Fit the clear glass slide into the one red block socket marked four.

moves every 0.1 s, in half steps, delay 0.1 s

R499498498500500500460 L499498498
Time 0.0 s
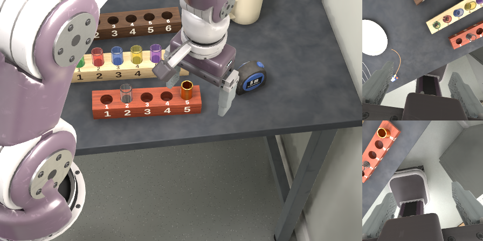C555 R516708406500600499584500445094e494590378 L436689455500600500584500446094e411576422

R487504510500510500460
R468514528500522500460
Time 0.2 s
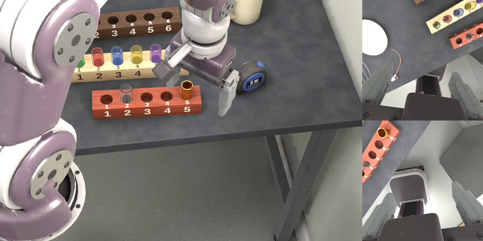C555 R515708406499600499583500444080e494590378 L437689455500600500584500446094e411576422

R450522543500530500481
R441526553502534499500
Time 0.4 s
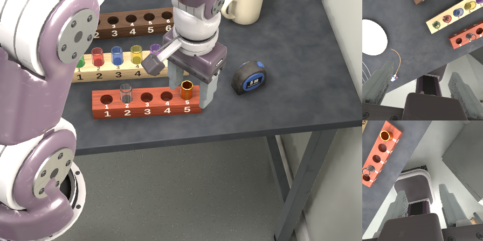C555 R511710410500600499577500436046e492591381 L437689455500600500584500446094e411576422

R435532558502534499500
R434534561503534501500
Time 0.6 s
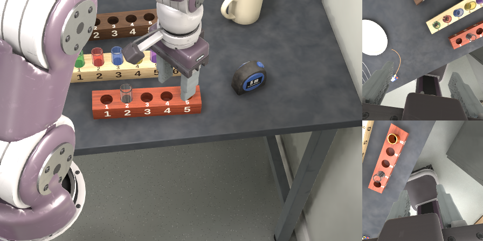C555 R505713416500600499568499427046e489594385 L437689455500600500584500446094e411576422

R436538560503534501500
R439540557503534501500
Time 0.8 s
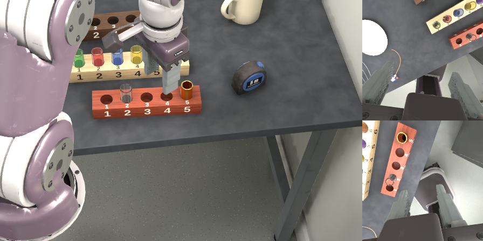C555 R498717423500600499558499419046e485598391 L437689455500600500584500446094e411576422

R440546554503534501500
R443552553503534501500
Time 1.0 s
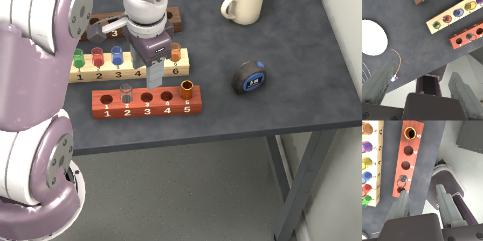C555 R491722429500600499547499412046e481603395 L437689455500600500584500446094e411576422

R450556543503534501500
R463556532503534501500
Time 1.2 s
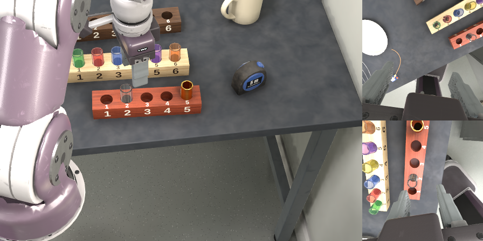C555 R486728435500600499535499406046e477609400 L436689455500600500584500446094e411576422

R476552520503534501500
R489544511503534501500
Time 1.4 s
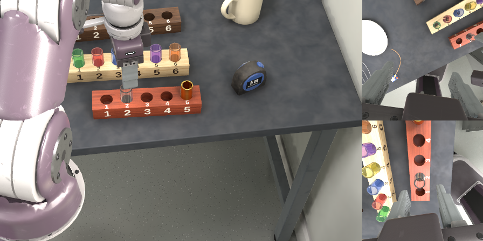C555 R482734438500600499523499403046e475615403 L436689455500600500584500446094e411576422

R495530504502526499500
hold
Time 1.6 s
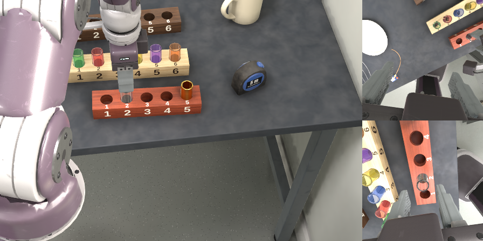C555 R481739439500600499511499401046e474620405 L436689455500600500584500446094e411576422

R499500498
hold
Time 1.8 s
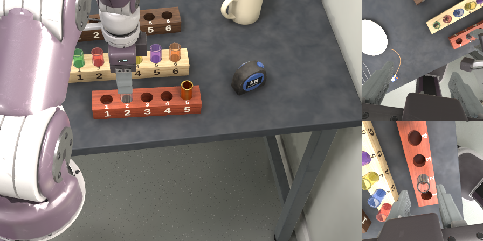C555 R481740439500600500508499400046e473622405 L436689455500600500584500446094e411576422

hold
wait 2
R500496496
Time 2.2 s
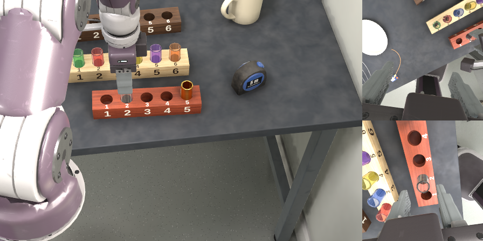C555 R481740439500600500509500400046e474622405 L436689455500600500584500446094e411576422

hold
hold
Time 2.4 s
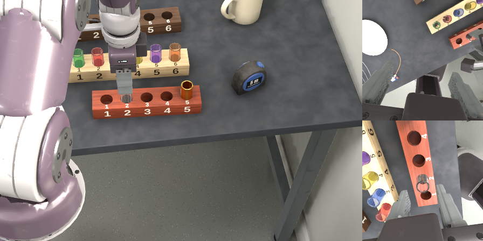C555 R481740439500600500509500400046e474621405 L436689455500600500584500446094e411576422

R499504498
R502526499
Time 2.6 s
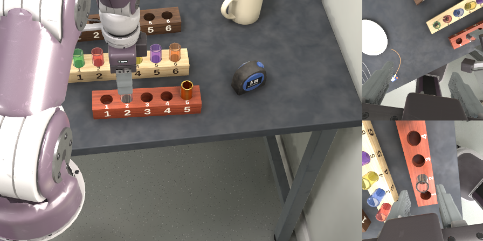C555 R481740439500600500509500400046e474621405 L436689455500600500584500446094e411576422

R502550499
R502552499
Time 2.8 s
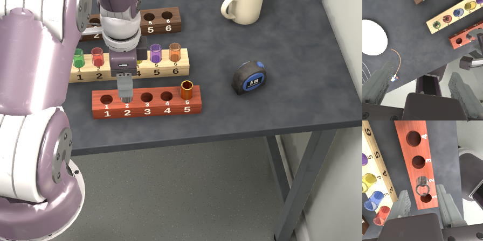C555 R481744439500600499509499400046e474624406 L436689455500600500584500446094e411576422

R501542497503500501500
R501522497
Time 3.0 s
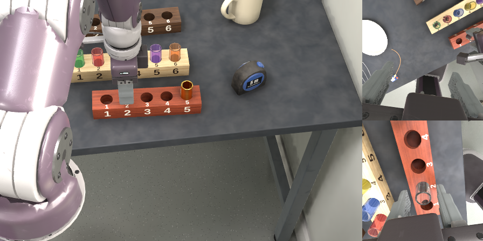C555 R482750439500600499509499400046e474629406 L436689455500600500584500446094e411576422

R499504498
hold
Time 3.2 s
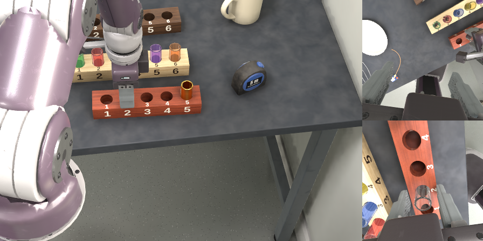C555 R482751439500600500509500400046e474632407 L436689455500600500584500446094e411576422

hold
R499498498500500500473
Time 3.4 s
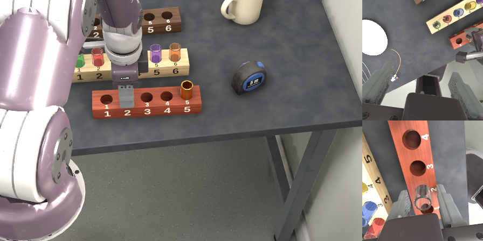C555 R482751439500600500509500400046e474632407 L436689455500600500584500446094e411576422

hold
hold
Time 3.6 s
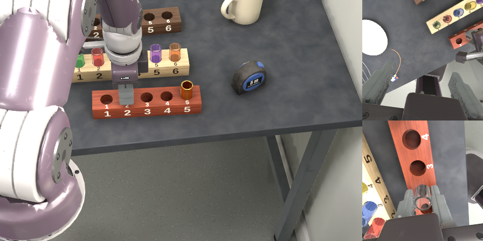C555 R482751439500600500509500400024e474632407 L436689455500600500584500446094e411576422

hold
R499496498
R499486498500500500492
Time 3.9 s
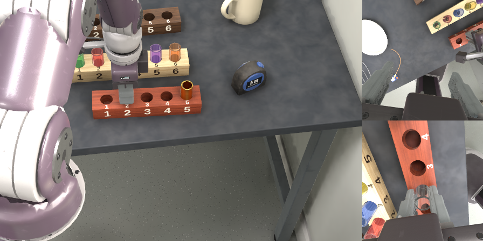C555 R482751439500600500509500400024e474632407 L436689455500600500584500446094e411576422

R502472499
R502460499
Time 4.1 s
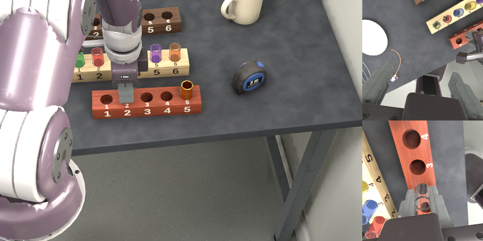C555 R482749439500600500509500400024e474631406 L436689455500600500584500446094e411576422

R503454497
R517456500
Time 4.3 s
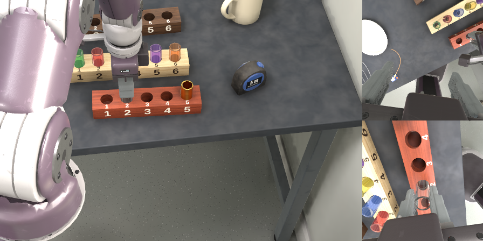C555 R482745439500600501509501400024e474627406 L436689455500600500584500446094e411576422

R537466501
R559482502
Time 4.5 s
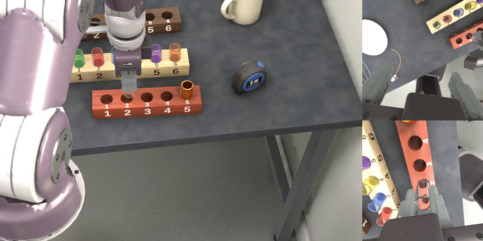C555 R484741439500600500509500400024e475623405 L436689455500600500584500446094e411576422

R573494505
R569502507
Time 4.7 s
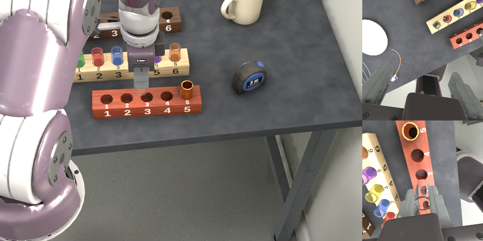C555 R492739440499600500509500400024e479622404 L436689455500600500584500446094e411576422

R553508503
R535512501
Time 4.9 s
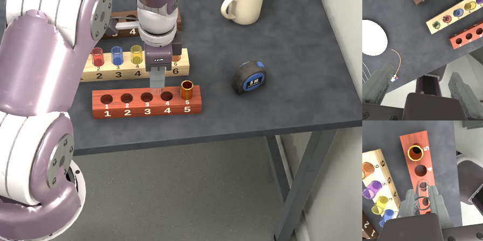C555 R499740441499600500509500400024e484624404 L437689455500600500584500446094e411576422

R520516501
R508512499
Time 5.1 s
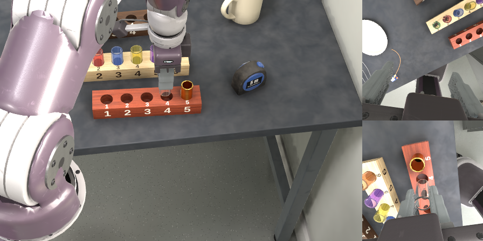C555 R502742441499600500508500400024e487626404 L437689455500600500584500446094e411576422

hold
hold
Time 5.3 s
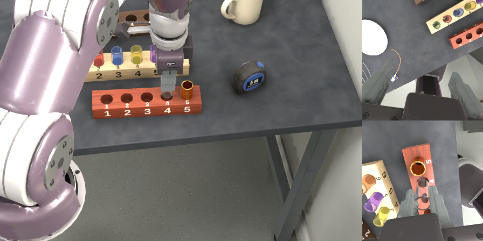C555 R503743441500600500509500400024e487628404 L437689455500600500584500446094e411576422

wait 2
R497502499
R497508499
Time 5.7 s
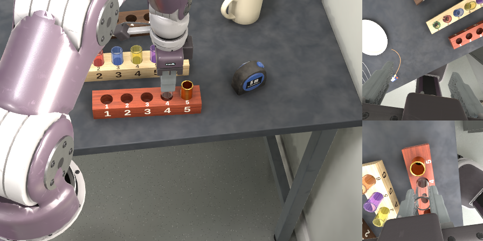C555 R503743441500600500509500400024e487628404 L436689455500600500584500446094e411576422

R498514501
R500516500
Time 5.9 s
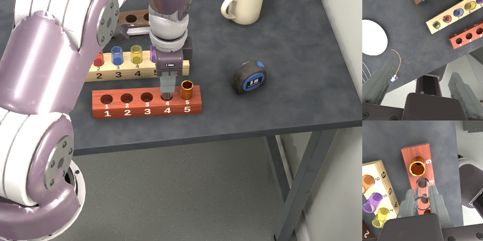C555 R502744441499600500509500400024e487629404 L436689455500600500584500446094e411576422

R499522498
R499526498
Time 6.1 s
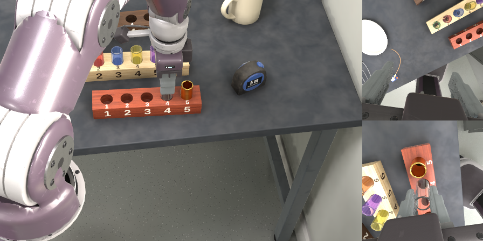C555 R502746441499600500509500400024e487631404 L436689455500600500584500446094e411576422

R499524498
R499518498
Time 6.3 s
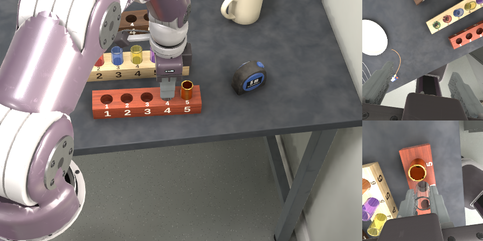C555 R502749441499600500509500400024e487634404 L436689455500600500584500446094e411576422

R499510498
hold
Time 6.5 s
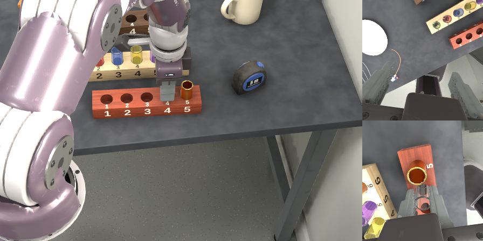C555 R502751441499600500509500400024e487636404 L437689455500600500584500446094e411576422

hold
hold
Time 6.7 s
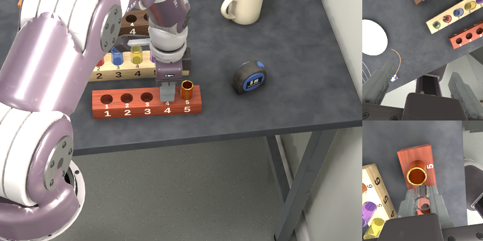C555 R502751441500600500509500400024e487636404 L436689455500600500584500446094e411576422

R499502498500500500522
hold
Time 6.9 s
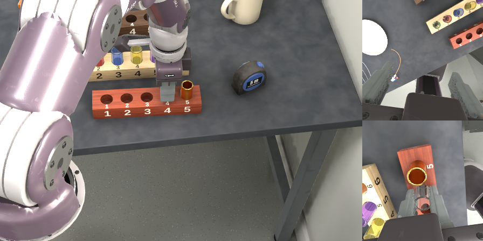C555 R502751441500600500509500400024e487636404 L436689455500600500584500446094e411576422

hold
hold
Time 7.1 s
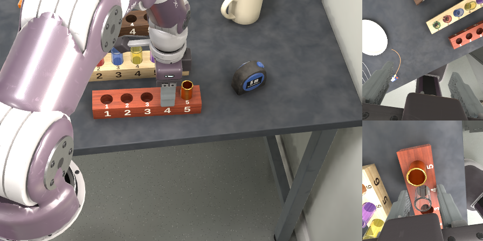C555 R502752441499600500509500400046e487637404 L437689455500600500584500446094e411576422

R499482498
R499456498
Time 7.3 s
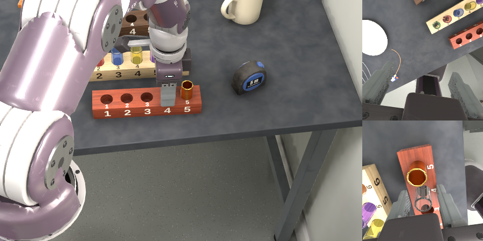C555 R502752441499600500509500400046e487636404 L437689455500600500584500446094e411576422

R499430498
R499406496
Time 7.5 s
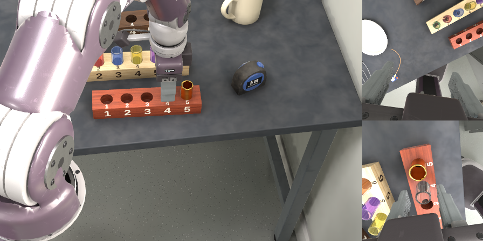C555 R502746441500600500509500400046e487632404 L437689455500600500584500446094e411576422

R499402496
R499408498
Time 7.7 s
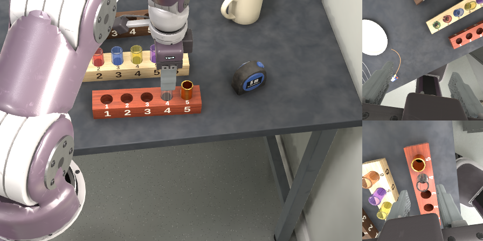C555 R502735441500600501509501400046e487623403 L436689455500600500584500446094e411576422

R499434498
R499468498
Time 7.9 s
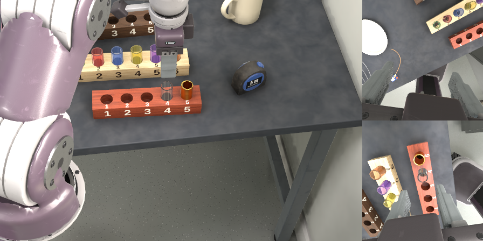C555 R502726441500600501509501400046e486615401 L436689455500600500584500446094e411576422

hold
hold
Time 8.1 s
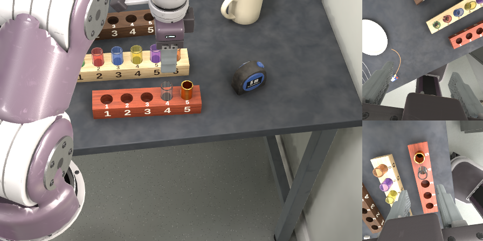C555 R502724441500600500509500400046e486612400 L436689455500600500584500446094e411576422

hold
hold
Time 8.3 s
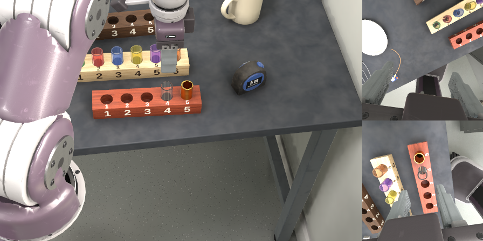C555 R502724441500600500509500400046e486612400 L437689455500600500584500446094e411576422

hold
hold
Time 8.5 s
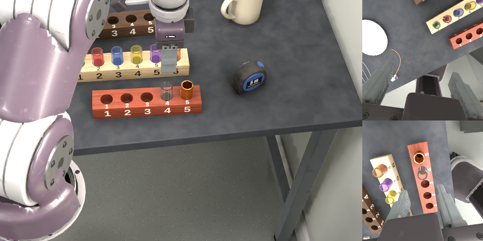C555 R502724441500600500509500400046e486612400 L437689455500600500584500446094e411576422

hold
hold
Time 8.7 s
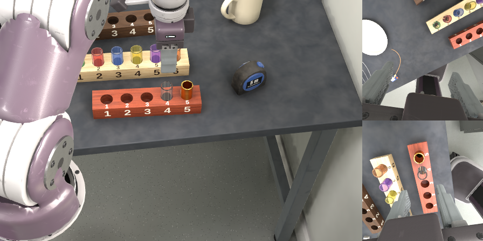C555 R502724441500600500509500400046e486612400 L436689455500600500584500446094e411576422

hold
hold
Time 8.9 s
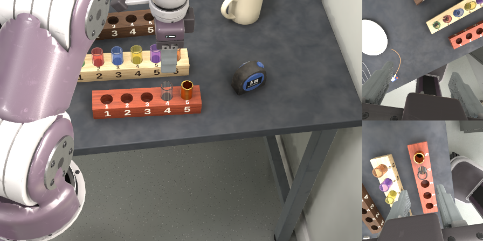C555 R502724441500600500509500400046e486612400 L437689455500600500584500446094e411576422

done
